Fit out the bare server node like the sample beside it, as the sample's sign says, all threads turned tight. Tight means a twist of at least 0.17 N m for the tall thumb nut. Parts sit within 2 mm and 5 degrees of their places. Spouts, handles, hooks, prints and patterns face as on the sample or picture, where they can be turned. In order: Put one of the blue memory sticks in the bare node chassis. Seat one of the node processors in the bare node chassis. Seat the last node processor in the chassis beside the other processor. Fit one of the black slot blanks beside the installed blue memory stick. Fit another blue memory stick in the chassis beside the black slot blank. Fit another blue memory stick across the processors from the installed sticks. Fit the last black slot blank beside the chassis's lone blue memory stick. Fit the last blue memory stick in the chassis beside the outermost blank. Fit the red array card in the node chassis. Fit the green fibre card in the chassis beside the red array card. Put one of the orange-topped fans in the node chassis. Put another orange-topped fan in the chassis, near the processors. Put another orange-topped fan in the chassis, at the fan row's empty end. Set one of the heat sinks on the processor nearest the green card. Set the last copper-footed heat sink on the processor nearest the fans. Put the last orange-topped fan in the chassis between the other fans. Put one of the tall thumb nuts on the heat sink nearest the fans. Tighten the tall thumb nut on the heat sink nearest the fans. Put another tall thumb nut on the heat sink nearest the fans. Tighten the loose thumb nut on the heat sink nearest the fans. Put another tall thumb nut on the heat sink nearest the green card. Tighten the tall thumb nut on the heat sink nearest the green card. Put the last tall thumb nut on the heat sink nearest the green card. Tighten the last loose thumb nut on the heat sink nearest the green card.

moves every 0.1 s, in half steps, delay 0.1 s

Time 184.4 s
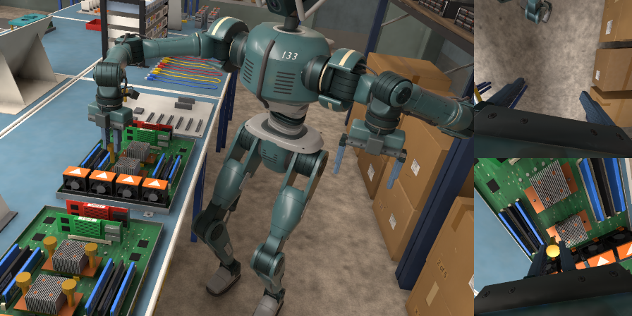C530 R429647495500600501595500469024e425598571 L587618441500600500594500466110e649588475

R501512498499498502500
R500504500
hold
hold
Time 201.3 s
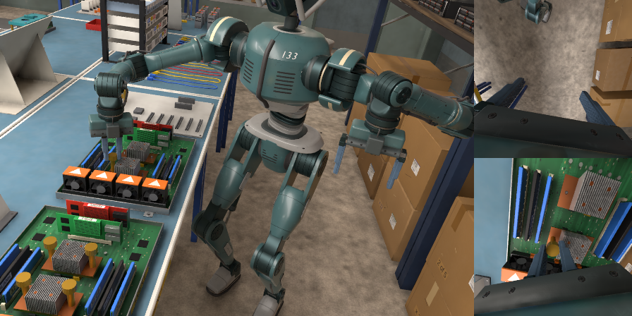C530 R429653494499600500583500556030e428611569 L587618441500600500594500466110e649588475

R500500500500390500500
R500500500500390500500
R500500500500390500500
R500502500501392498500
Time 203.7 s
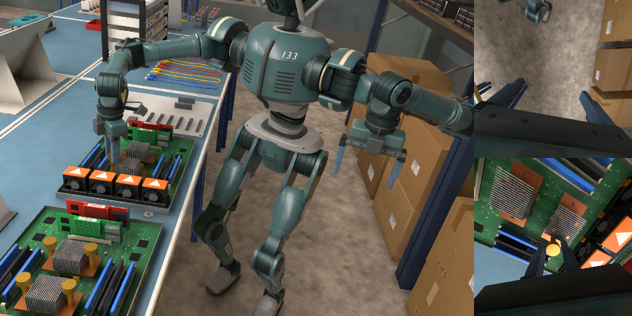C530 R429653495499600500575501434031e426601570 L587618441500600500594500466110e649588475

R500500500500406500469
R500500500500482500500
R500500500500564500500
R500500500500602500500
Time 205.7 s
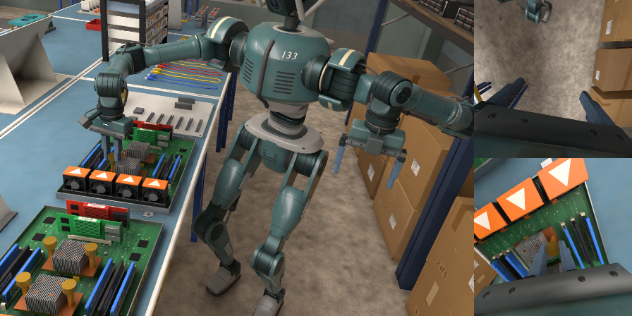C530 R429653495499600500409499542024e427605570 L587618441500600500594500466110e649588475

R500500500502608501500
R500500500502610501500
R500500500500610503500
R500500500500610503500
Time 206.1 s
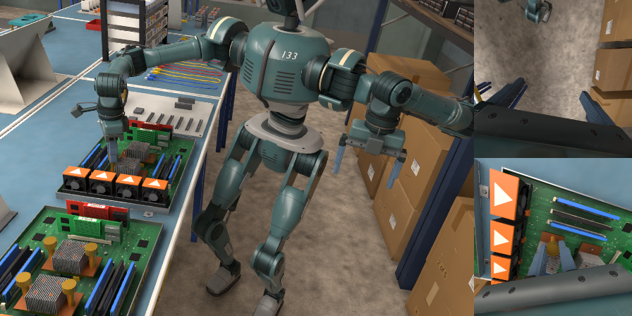C530 R429653495499600500469499595023e427607569 L587618442500600500594500466110e649588475

R500500500500610500500
R500500500500610500500
R500500500500608500500
R500500500500608500500
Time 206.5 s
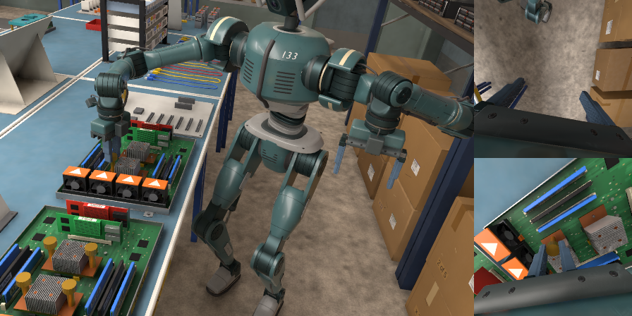C530 R429653495499600501549500587023e428609569 L587618441500600500594500467110e649588475

R498498499499602502500
R498498499499564502500
R498498499499522502500
hold
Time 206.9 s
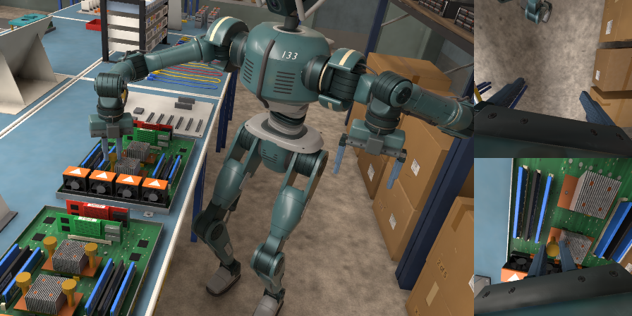C530 R429653495499600501593500537023e429611569 L587618441500600500594500466110e649588475

hold
R500498500500454500510
R500498500500408500508
R500500500500392500500
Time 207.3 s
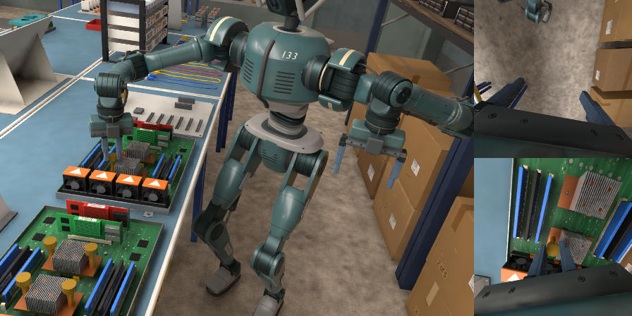C530 R429653495499600501588500548025e428611569 L587618441500600500594500466110e649588475

R500502500500392500500
R500500500500392500500
R500500500500390500500
R500500500500390500500
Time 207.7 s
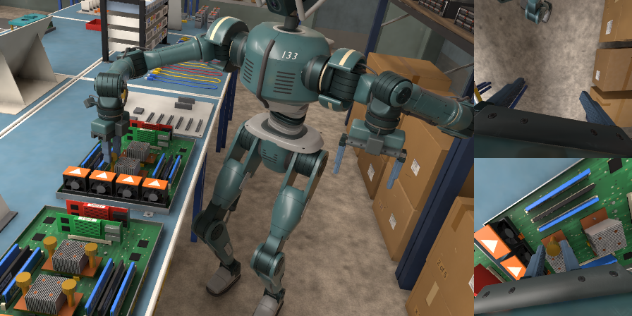C530 R429653494499600501515500599032e428608569 L587618441500600500594500466110e649588475

R500502500500390500500
R500500500500390500500
R500500500500392500500
R500500500500392500500
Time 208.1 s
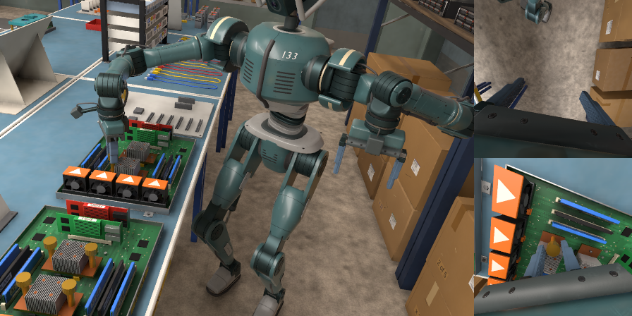C530 R429653494499600500445499584032e427607569 L587618441500600500594500466110e649588475

R500500500500390500500
R500500500500390500500
R500500500501392498500
R500500500503392500500
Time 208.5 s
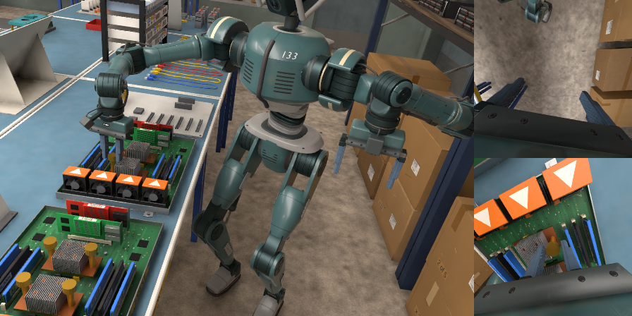C530 R429653494499600500401499516032e427605570 L587618441500600500594500467110e649588475

R500500500500390500500
R500500500500390500500
R499500502500390500500
R500500500501390498500
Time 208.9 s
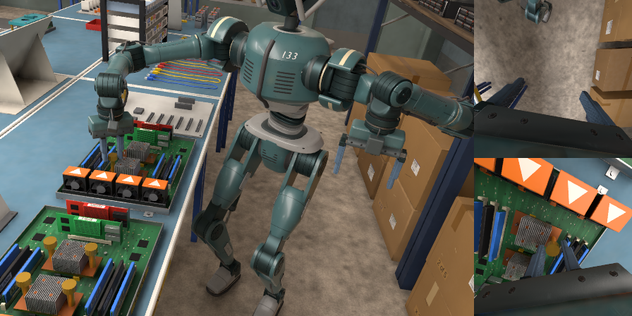C530 R429653495499600501421499438032e426604570 L587618441500600500594500467110e649588475

R500500500501392498500
R501500498500392500500
R500500500500390500500
R500500500500390500500
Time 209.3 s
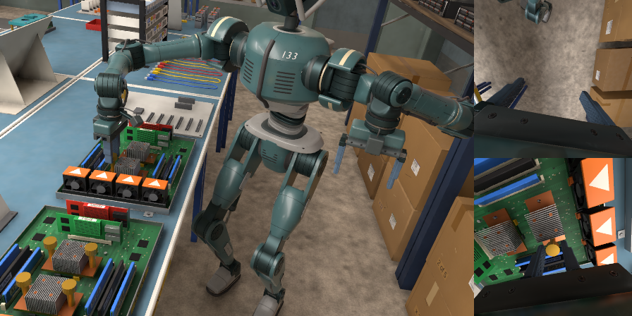C530 R429653494499600501492501400032e426602570 L587618441500600500594500467110e649588475

R500500500501390498500
R500500500501390498500
R500500500500392500500
R500500500500392500500
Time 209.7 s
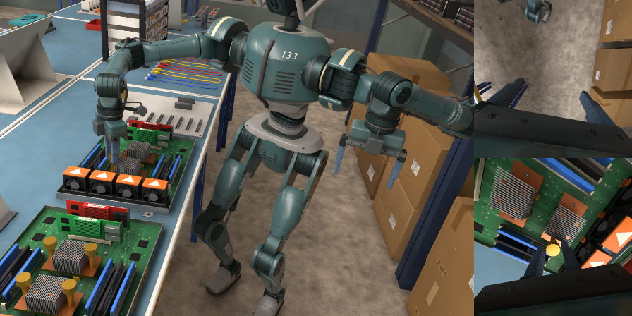C530 R429653494499600501576501434032e426601570 L587618441500600500594500467110e649588475

R502500501500406500469
R500500500500482500500
R500500500500564500500
R500500500500602500500
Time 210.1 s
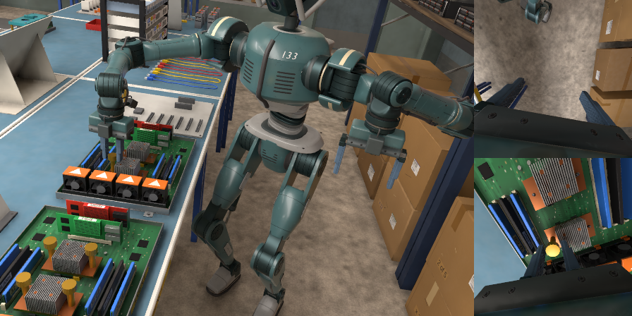C530 R429653494499600500593501464031e426601570 L587618441500600500594500466110e649588475

R500500500500610500500
R500500500500610500500
R500500500500608500500
R500500500500608500500
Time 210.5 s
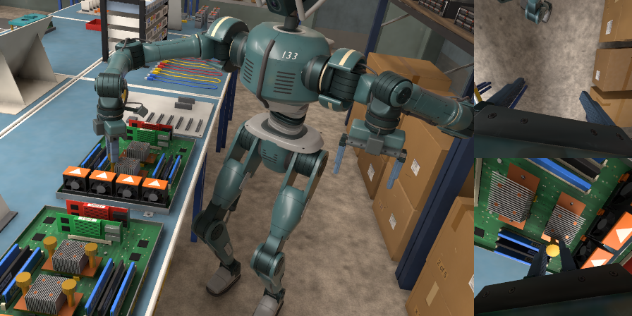C530 R429653495499600501547501412024e426602570 L587618441500600500594500467110e649588475

R500500500499610502500e500498497
R500500500499610502500
R500500500499610502500
R500500500499610502500
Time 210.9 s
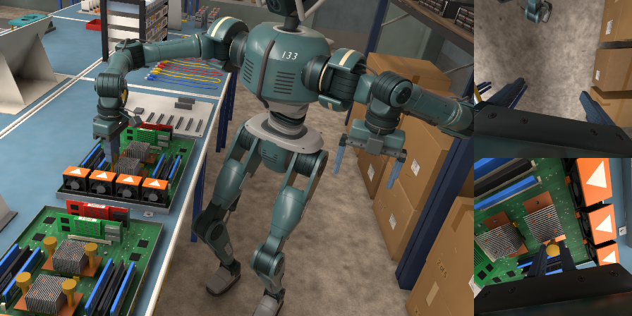C530 R429653494499600501467500406024e426602570 L587618441500600500594500467110e649588475

R500500500499610502500
R500500500499608502500
R500500500499610502500
R500500500499610502500
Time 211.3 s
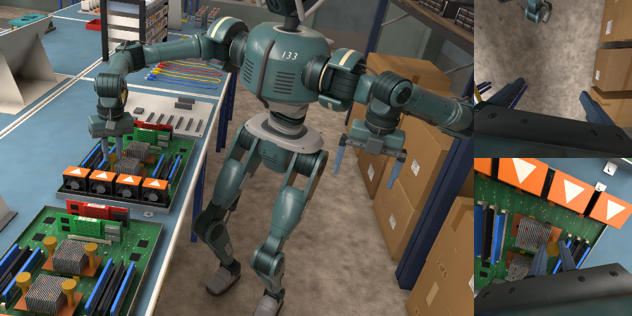C530 R429653494499600501408500461024e426604570 L587618441500600500594500467110e649588475

R500500500499610502500
R500500500500608503500
R500500500500608503500
R500500500500610503500
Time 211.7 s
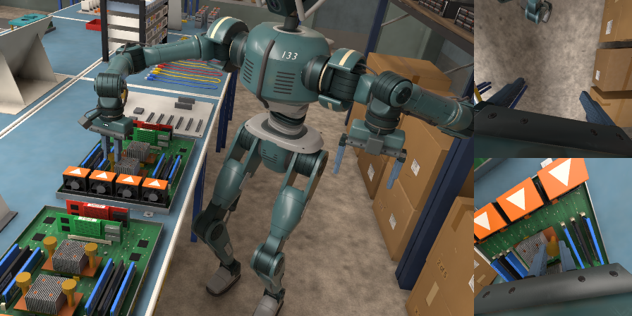C530 R429653494499600501414499550024e427606570 L587618441500600500594500466110e649588475

R500500500500610503500
R500500500500610503500
R500500500499610502500
R500500500500610500500
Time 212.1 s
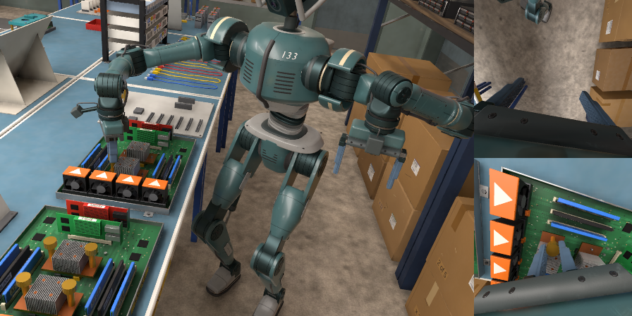C530 R429653495499600500469499595024e427607570 L587618441500600500594500466110e649588475

R500500500500610500500
R500500500500610500500
R500500500500602500500
R500500500500564500500
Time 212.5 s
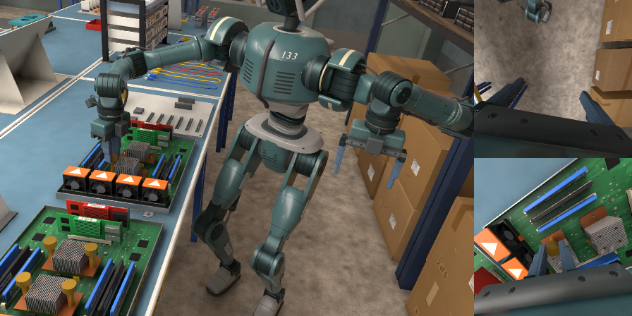C530 R429654495499600501549500587024e428609569 L587618441500600500594500467110e649588475

R498500499500526500500
hold
hold
R500500500500548500500
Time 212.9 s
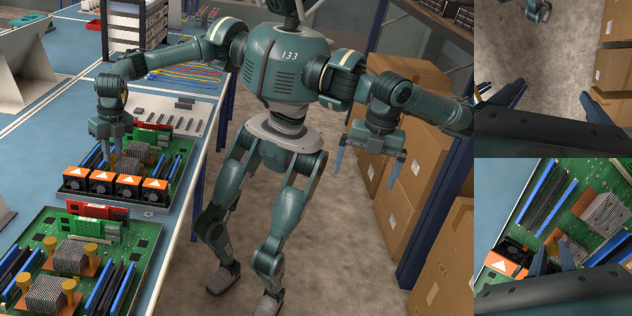C530 R429654494499600501571500570024e428610569 L587618442500600500594500466110e649588475

R500500500499586502500
R500500500499564502500
R500500500500524500500
hold
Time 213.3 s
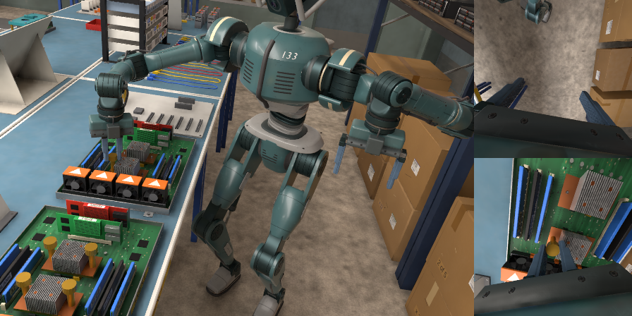C530 R429654494499600500593501538024e428611569 L587618441500600500594500467110e649588475

R500500500500502500500
R500500500500502500510
R500500500500502500508
hold
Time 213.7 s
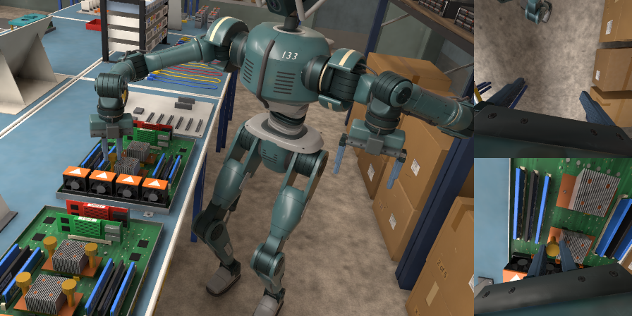C530 R429654494499600501594501535033e428611569 L587618441500600500594500466110e649588475

hold
R500498500
R500490500
R499478502500498500500
R497462508500494500500
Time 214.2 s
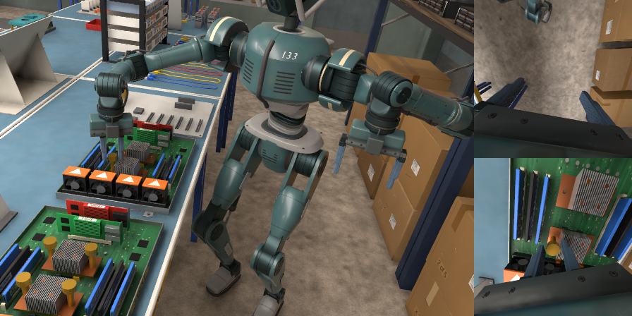C530 R429653494499600501594501535032e428611569 L587618441500600500594500467110e649588475

R495450521500488500505
R488454553500472500500
R479466586500454500500
R474478607500444500500
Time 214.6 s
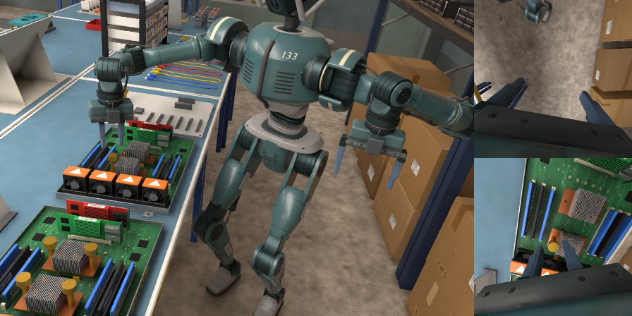C530 R428643500499600500589501546037e426607574 L587618441500600500594500466110e649588475

R473486612501440498500
R473490612501438498500
R473494614501438498500
R472498616500438500500
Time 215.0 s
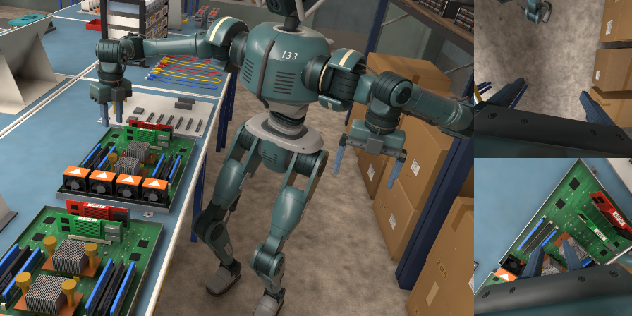C530 R421639527499600500556501583037e423602604 L587618441500600500594500466110e649588475

R472500613500438500500
R472502613501438498500
R473504614501438498500
R473508614500438500500
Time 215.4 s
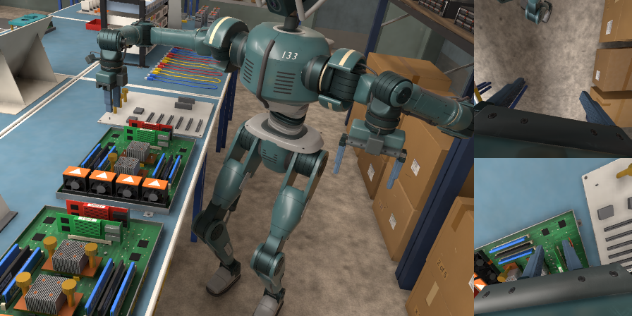C530 R416640550499600499518501598037e427596624 L587618441500600500594500467110e649588475

R472510613500438500500
R472512613500438500500
R472514613500438500500e564456569
R473520609502440501500e559466555
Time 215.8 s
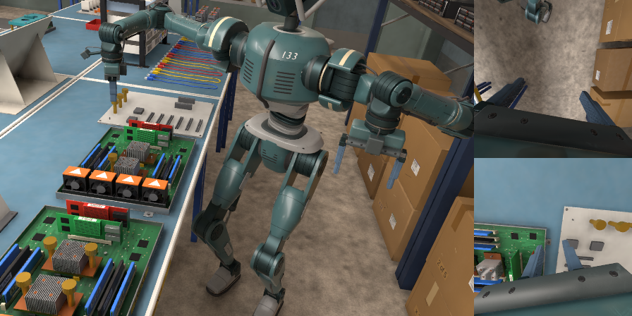C530 R409642578500600499466501594037e443581648 L587618441500600500594500467110e649588475

R475526598502444501500
R480530582502456501500
R484532560500468500500
R492530531500480500500
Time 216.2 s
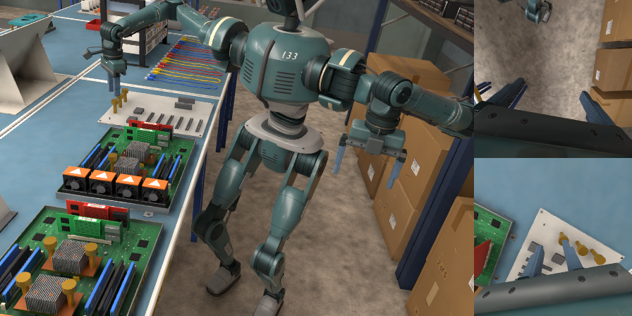C530 R404648596500600500436500577037e451577654 L587618441500600500594500467110e649588475

R499524512
R500512503
hold
hold
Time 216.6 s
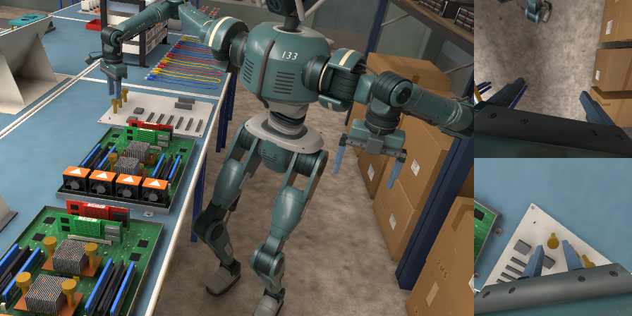C530 R403653601500600500430500571037e452576655 L587618441500600500594500467110e649588475

R500508500
R500518500
R500524500
R498526499
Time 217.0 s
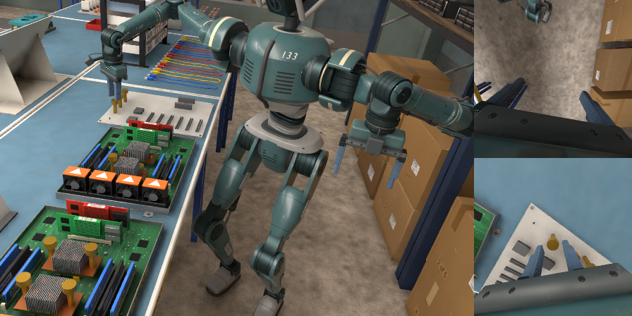C530 R403655601500600500430500571037e451576654 L587618441500600500594500466110e649588475

R500522500
R500514500503500500463
R500506500
R500502500500500500500
